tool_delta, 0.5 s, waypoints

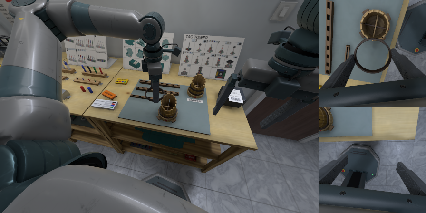R 250 276 193, 0 100 0, 93 0 -38, 128. L -25 351 389, -1 100 0, 14 0 -99, 94. Base. Camera 521, 0 76 65, 100 0 0

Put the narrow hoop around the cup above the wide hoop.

R499500500500500500500 L570520510500501500490 B500500500
